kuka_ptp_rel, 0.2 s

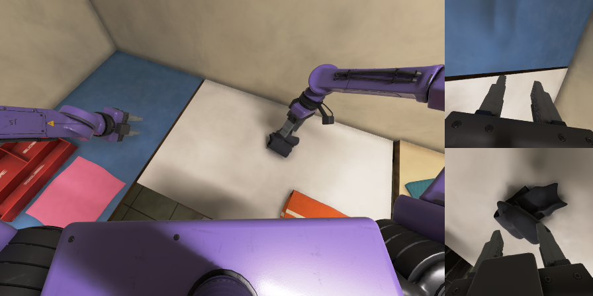R joints 119 45 33 97 -32 -70 9, 470 -261 879, -21 20 -96, 53 -80 -28, 56. L joints 155 46 -8 128 -135 -8 -14, 474 302 920, 52 -25 -82, 74 -35 57, 42. Torso joints 766. Base. Camera 112 -1 1460, 44 -1 -90, -2 -100 0

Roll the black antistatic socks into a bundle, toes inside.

R: PTP_REL {A1 4.48, A2 -1.99, A3 -4.49, A4 4.20, A5 -3.15, A6 6.25, A7 14.26}
L: PTP_REL {A1 0.18, A2 -0.19, A3 -0.09, A4 0.08, A5 0.07, A6 0.11, A7 0.02}
